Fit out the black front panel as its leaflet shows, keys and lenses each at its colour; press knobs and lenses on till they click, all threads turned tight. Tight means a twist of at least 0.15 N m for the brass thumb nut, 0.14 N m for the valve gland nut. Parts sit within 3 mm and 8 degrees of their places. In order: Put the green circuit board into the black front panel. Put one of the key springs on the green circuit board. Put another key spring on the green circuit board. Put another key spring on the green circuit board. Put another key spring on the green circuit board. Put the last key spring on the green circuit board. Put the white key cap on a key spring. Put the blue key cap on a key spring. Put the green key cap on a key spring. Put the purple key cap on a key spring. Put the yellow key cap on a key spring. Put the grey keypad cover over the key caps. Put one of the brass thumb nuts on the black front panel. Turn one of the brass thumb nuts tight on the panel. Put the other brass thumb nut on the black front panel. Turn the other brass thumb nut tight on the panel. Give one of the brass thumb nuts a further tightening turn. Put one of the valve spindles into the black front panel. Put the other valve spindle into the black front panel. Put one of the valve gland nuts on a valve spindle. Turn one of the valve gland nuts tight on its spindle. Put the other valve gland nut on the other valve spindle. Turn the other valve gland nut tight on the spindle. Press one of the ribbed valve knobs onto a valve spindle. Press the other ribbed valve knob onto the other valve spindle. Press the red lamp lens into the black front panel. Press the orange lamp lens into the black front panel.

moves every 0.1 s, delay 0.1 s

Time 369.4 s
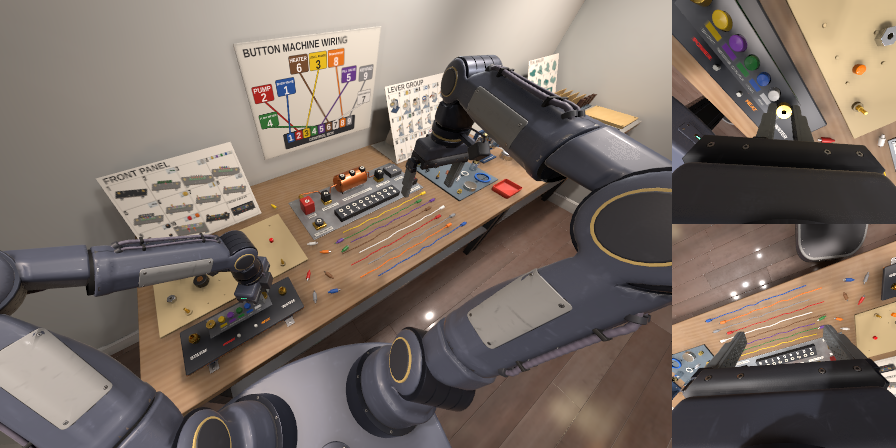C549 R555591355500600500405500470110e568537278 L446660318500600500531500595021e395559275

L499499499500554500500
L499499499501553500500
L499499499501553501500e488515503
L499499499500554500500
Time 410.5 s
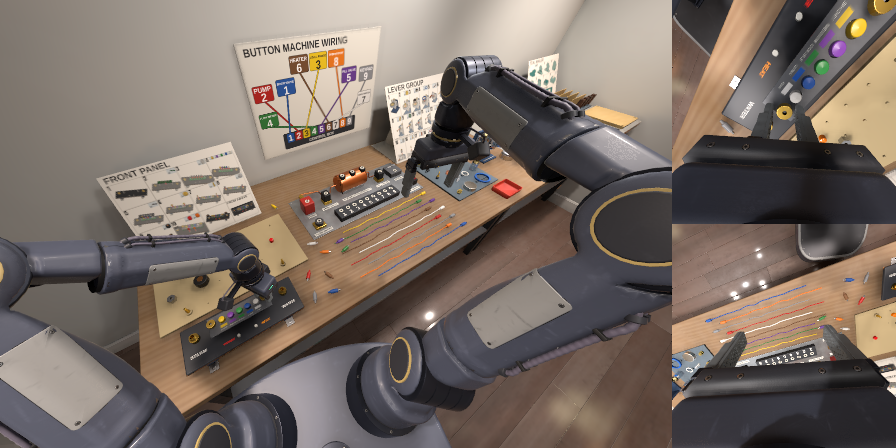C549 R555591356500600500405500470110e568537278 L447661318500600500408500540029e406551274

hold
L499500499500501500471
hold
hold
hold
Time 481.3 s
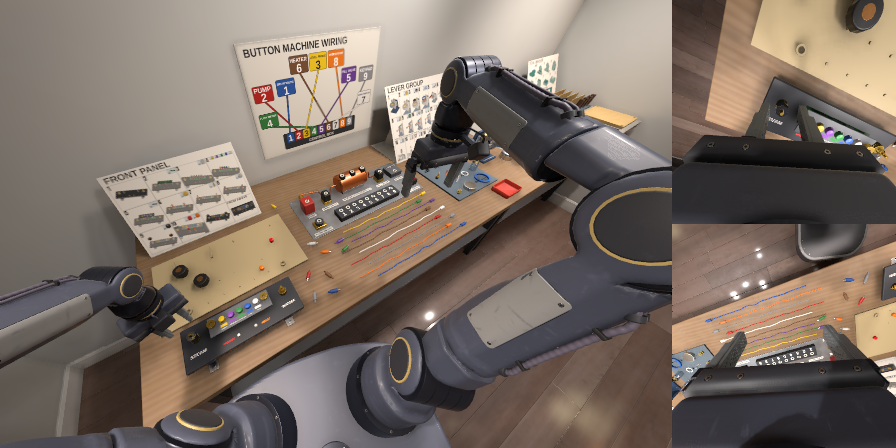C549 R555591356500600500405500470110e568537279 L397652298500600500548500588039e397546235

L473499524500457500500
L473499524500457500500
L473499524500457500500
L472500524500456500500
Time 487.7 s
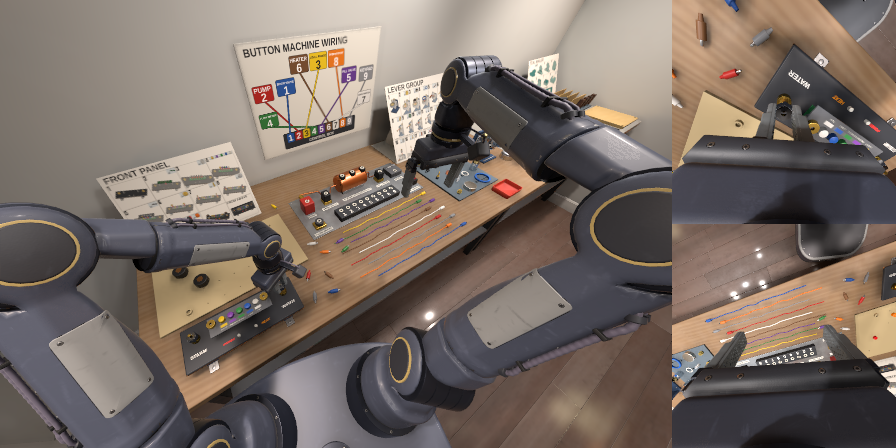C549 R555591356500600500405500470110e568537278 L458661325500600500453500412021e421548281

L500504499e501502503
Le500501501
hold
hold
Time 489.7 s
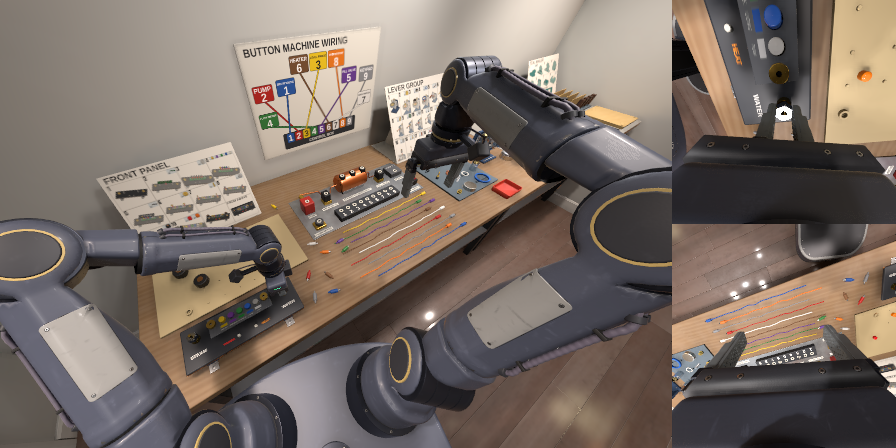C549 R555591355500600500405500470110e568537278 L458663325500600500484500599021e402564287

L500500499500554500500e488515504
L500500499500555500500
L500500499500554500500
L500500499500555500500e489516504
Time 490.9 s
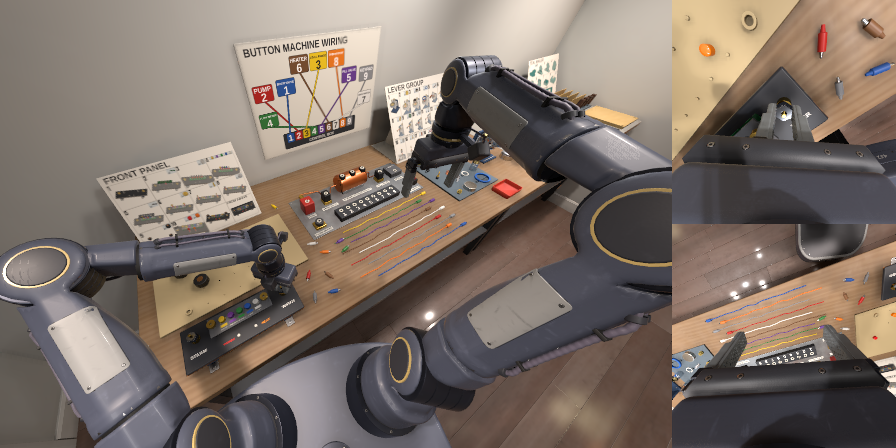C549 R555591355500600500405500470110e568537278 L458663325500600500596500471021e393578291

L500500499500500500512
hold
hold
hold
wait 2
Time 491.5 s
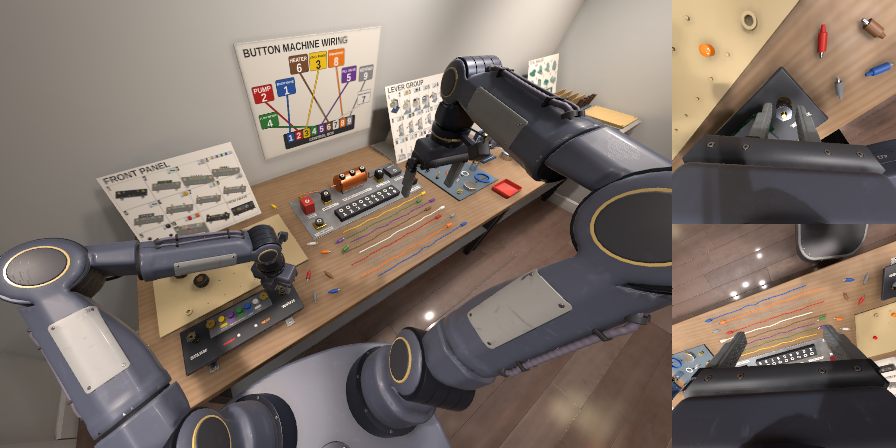C549 R555591355500600500405500470110e568537278 L458663325500600500596500471033e393578291

hold
L500500499
L500501499501488500500
L500501499501467500500e502494498
L499499499500452500500
L500499499500447499500
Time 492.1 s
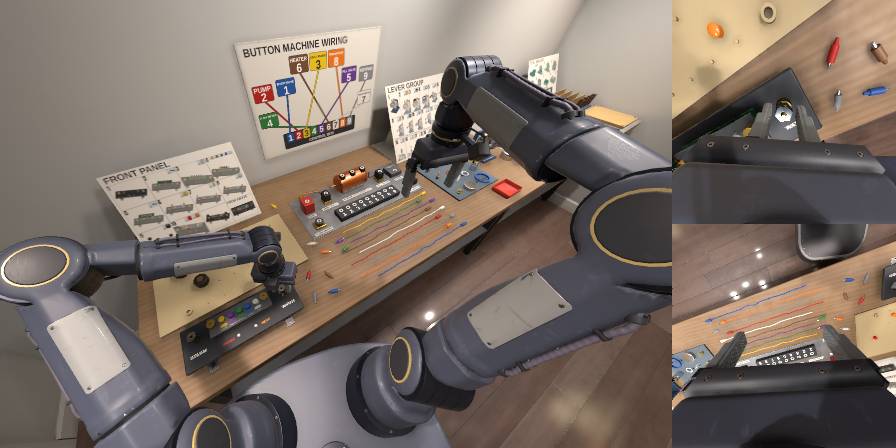C549 R555591355500600500405500470110e568537278 L458664325500600500599500513033e394575290

L500499499500446500500
L500499499500446500500e508488498
L500499499500446500500
L500500499500445500500
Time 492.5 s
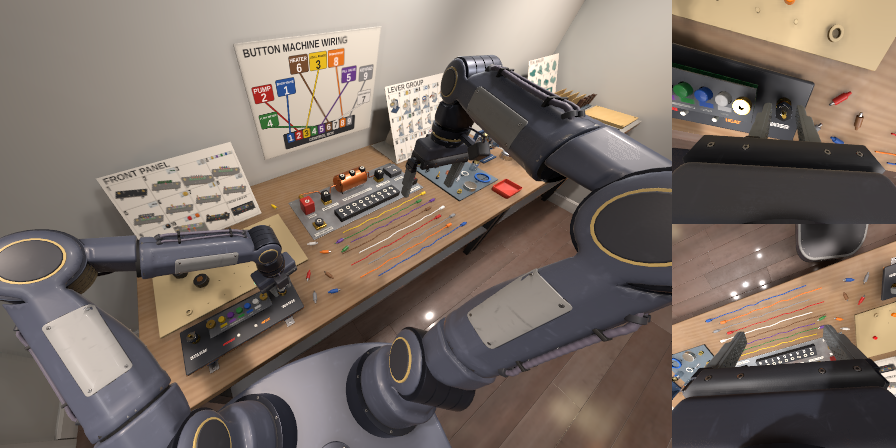C549 R555591355500600500405500470110e568537278 L458664325500600500559500581033e398569289

L500500499500447500500
L500499499500447500500e509488497
L499499499500446500500
L499499499500447500500
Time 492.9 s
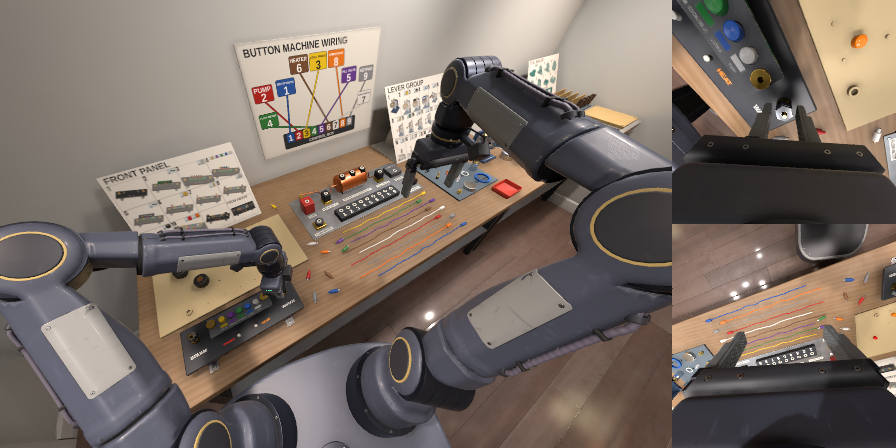C549 R555592355500600500405500470110e568537278 L458664325500600500483500598033e403564288

L500499499500447500500
L500499499500447500500e512490497
L500499499500447500500
L500499499500446500500
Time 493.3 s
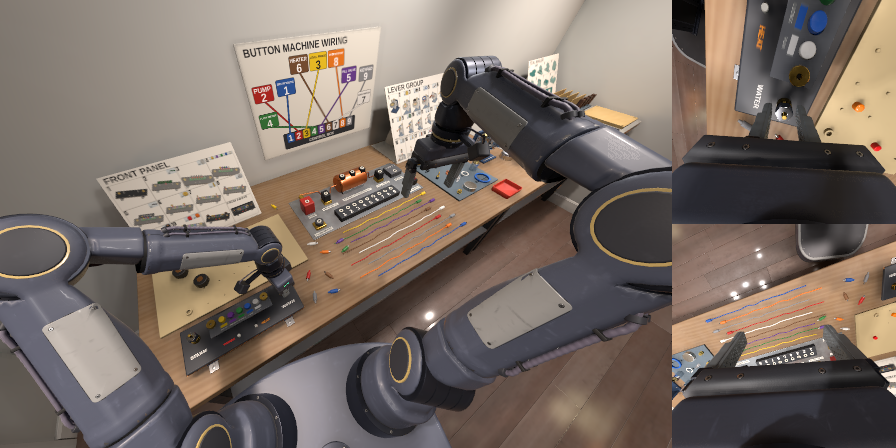C549 R555591355500600500405500470110e568537278 L458664325500600500417500556033e408558286

L500500499500446500500
L500500499500447500500e512491497
L500499499500446500500
L499499499500447500500
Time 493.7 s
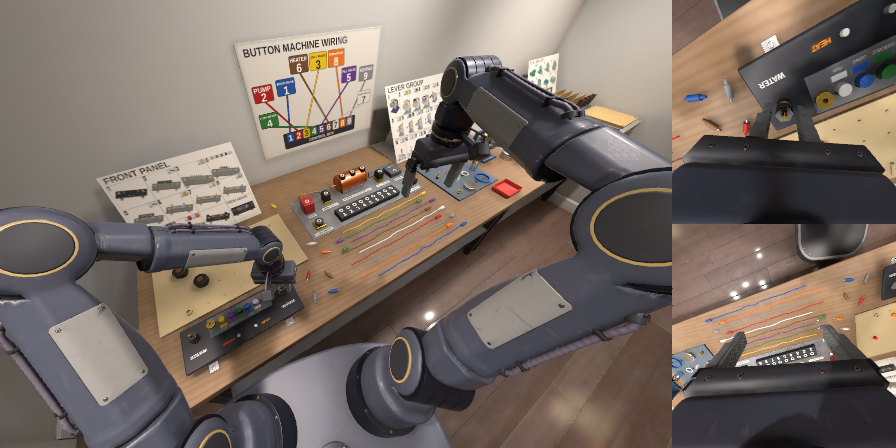C549 R555591355500600500405500470110e568537278 L458664325500600500402500480033e415554285

L500499499501446500500
L500499499500445500500
L500499499500447500500e513493498
L500500500500446500500
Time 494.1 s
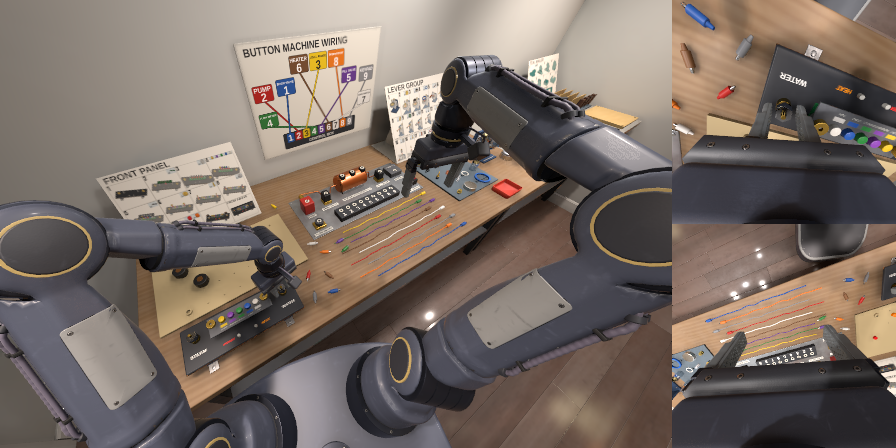C549 R555591356500600500405500470110e568537278 L458664325500600500447500415033e421550283

L499500499500447500500
L499499499500447500500
L500499498500459500500
L500499499501479500500
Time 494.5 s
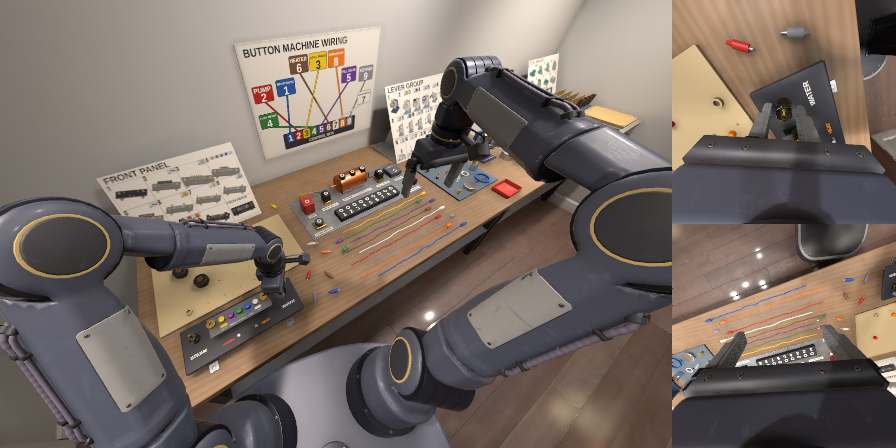C549 R555591355500600500405500470110e568537278 L458664325500600500518499402033e428547282

L500500499501495500500
L499500499
L499500499500501500467
hold
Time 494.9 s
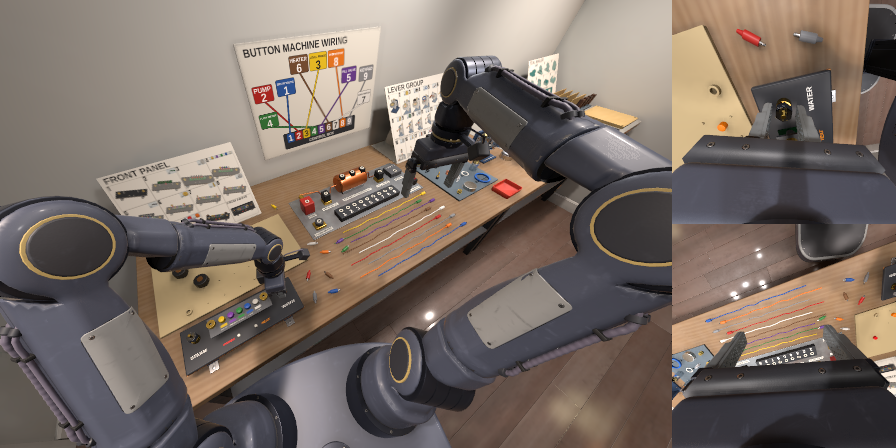C549 R555591356500600500405500470110e568537278 L458664325500600500523500403033e429546281

L500499499
hold
hold
hold
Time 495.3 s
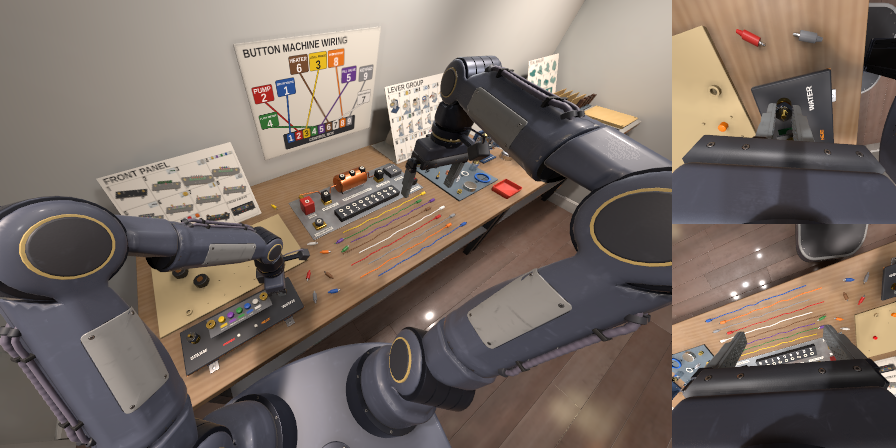C549 R555591355500600500405500470110e568537278 L458664325500600500522500403021e429546281

L500499499500512500500
L500499499500533500500e486506503
L500499499500548500500
L500499499500553500500
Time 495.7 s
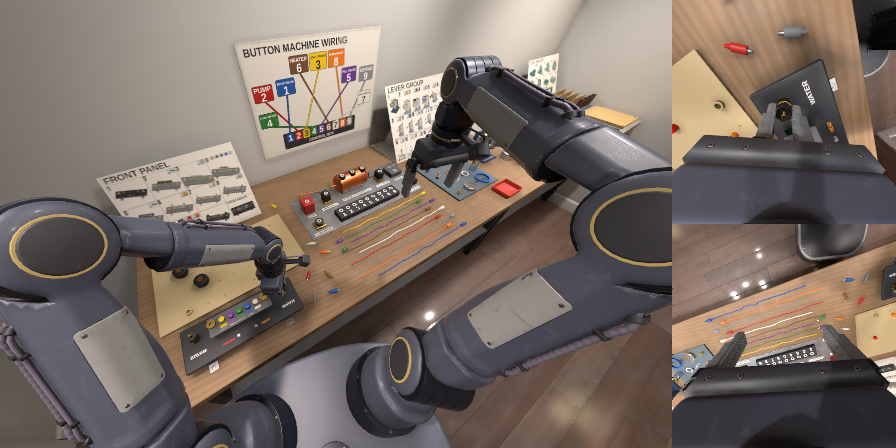C549 R555591355500600500405500470110e568537278 L458664325500600500481500402021e424548282

L500499499500554500500
L500499499500554500500
L500499499500553500500e482510505
L500499499500553500500
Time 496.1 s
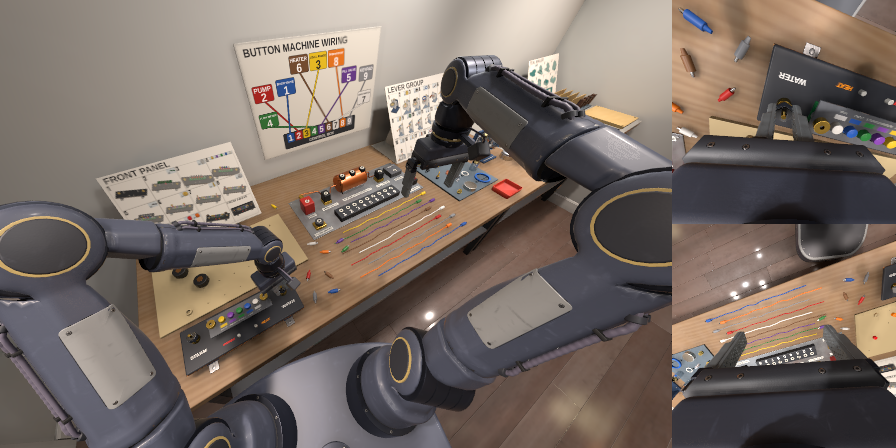C549 R555591355500600500405500470110e568537278 L458664325500600500415500447021e417552284

L500499499500553500500
L500499499500554500500
L500499499500554500500
L500499499500553500500e484512504
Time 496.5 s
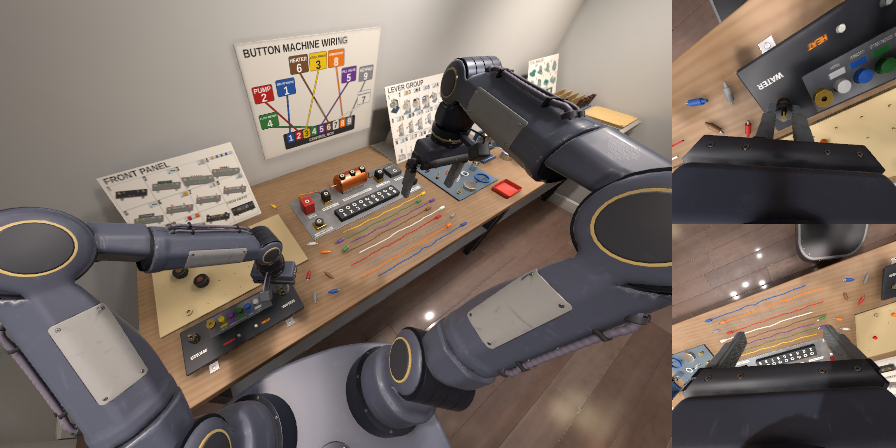C549 R555592355500600500405500470110e568537278 L458664325500600500403500523021e411556285

L500499499500554500500
L500499499500554500500
L500499499500554500500
L500499499500554500500e486514504
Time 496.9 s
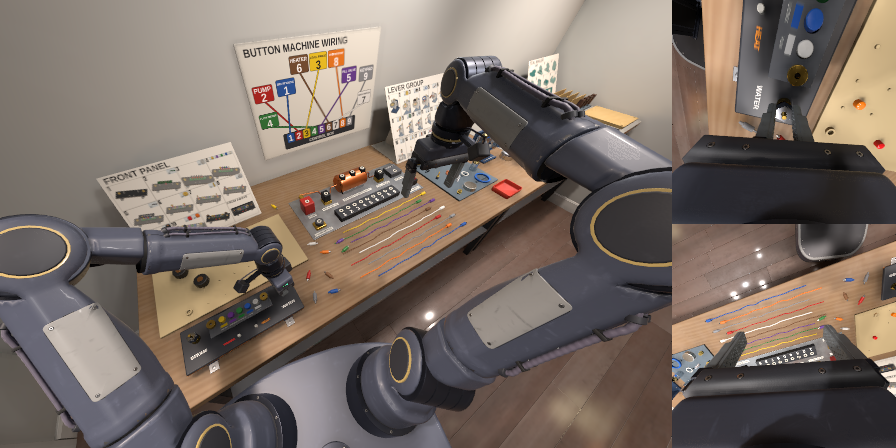C549 R555591355500600500405500470110e568537278 L458664325500600500449500586021e405561287

L500499499500554500500
L500499499500554500500
L500499499500553500500
L500499499500555500500e487516504
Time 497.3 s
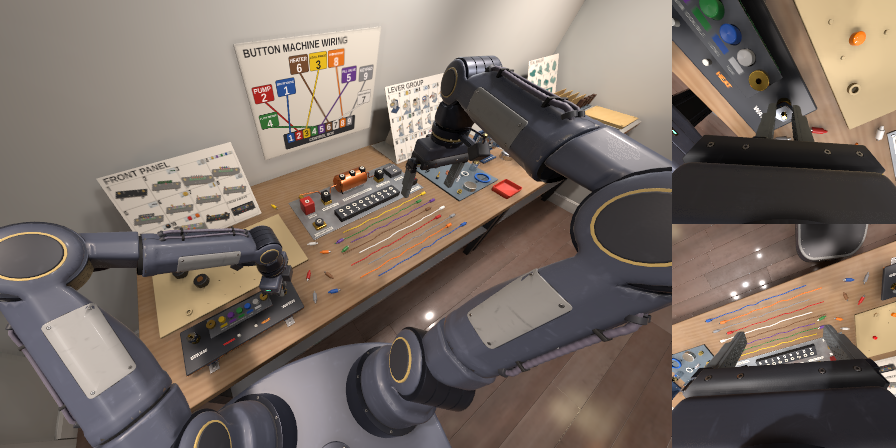C549 R555591355500600500405500470110e568537278 L458664325500600500527500596021e400567289

L500499499500554500500
L500499499500554500500
L500499499500553500500
L500499499500554500500e490516503
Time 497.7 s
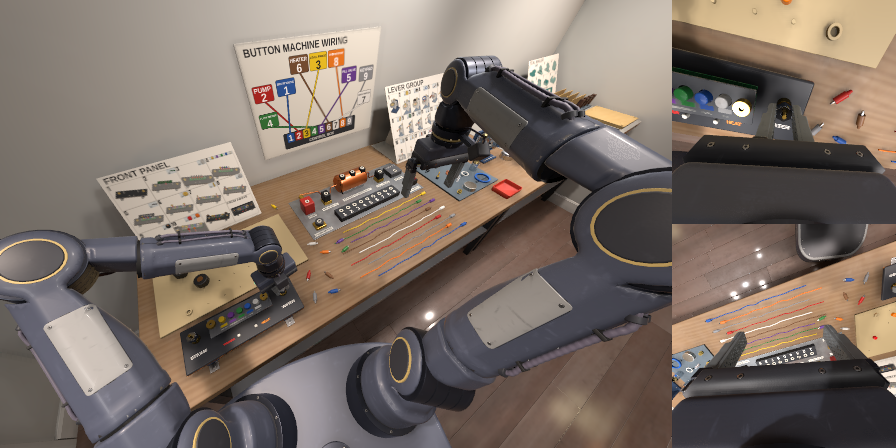C549 R555591355500600500405500470110e568537278 L458664325500600500588500547021e396573290

L500499499500554500500
L500499499500554500500
L500499499500542500500
L500499499500521500500
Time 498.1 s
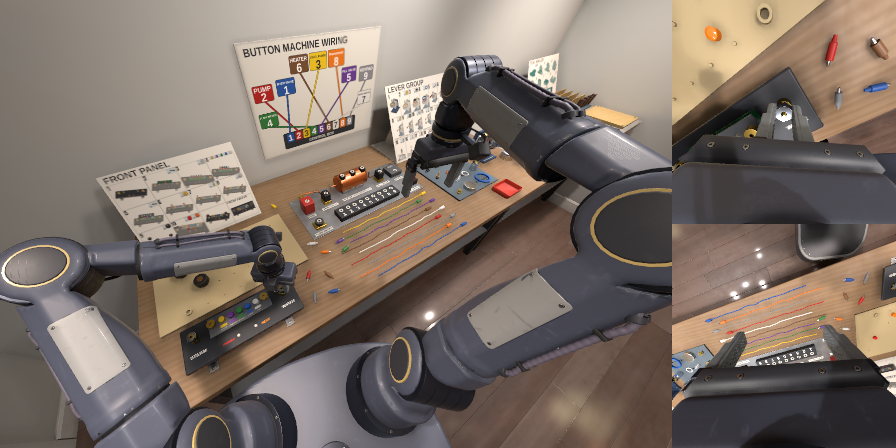C549 R555591355500600500405500470110e568537278 L458664325500600500597500476021e393578291

hold
hold
L500499499500500500512
hold
hold
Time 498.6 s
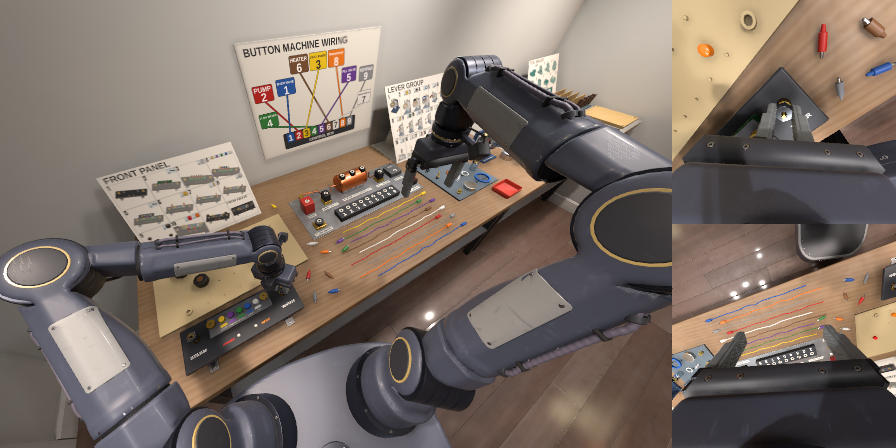C549 R555591355500600500405500470110e568537278 L458664325500600500596500471021e393578291

hold
hold
hold
L500499499500496500500
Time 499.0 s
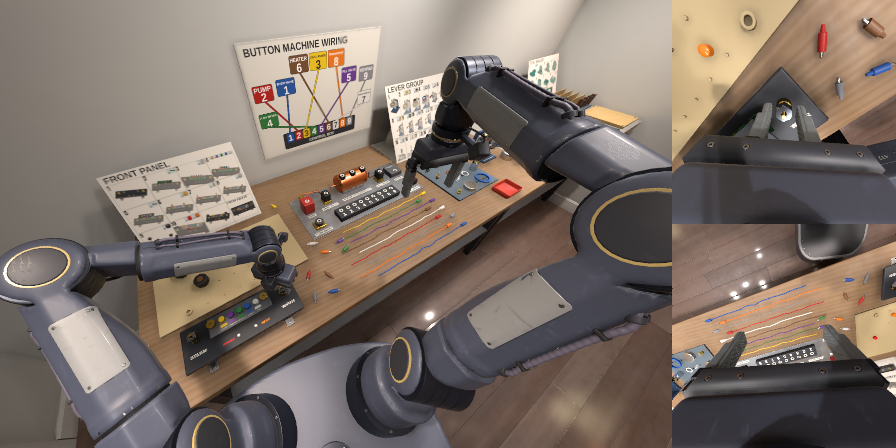C549 R555591355500600500405500470110e568537278 L458664325500600500596500471033e393578291

L500499499500477500500e500497499
L500499499500458500500
L499500499500449500500
L500499499500447500500e507487497
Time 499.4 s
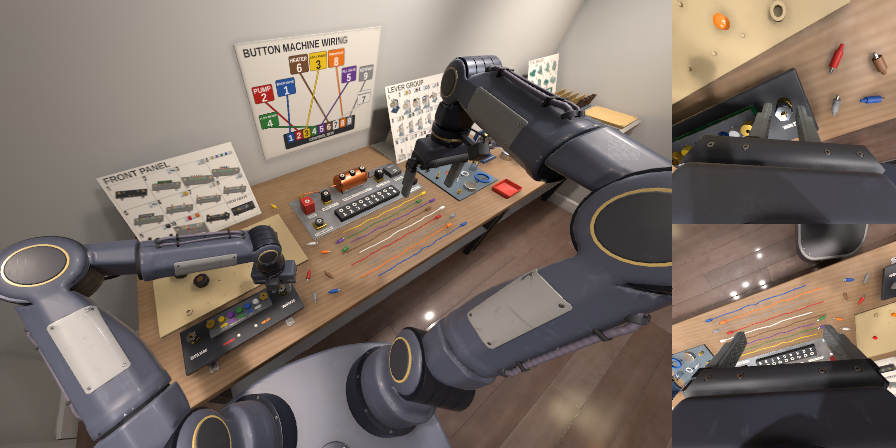C549 R555591355500600500405500470110e568537278 L458664325500600500598500522033e395575290

L500499498500446500500
L500499499500445500500
L500500499500447500500e509487497
L500499499500447500500
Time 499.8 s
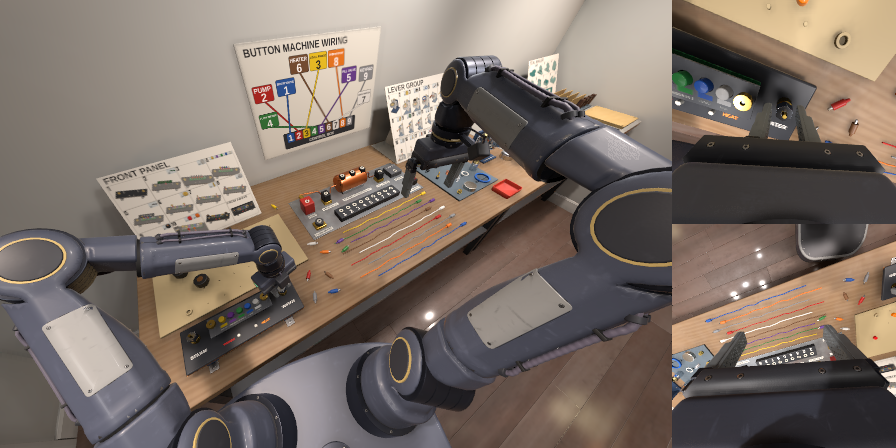C549 R555591355500600500405500470110e568537278 L458664325500600500551500586033e398569289

L500499499500447500500
L500499499500447500500e510488497
L500499499500446500500
L500500499500447500500
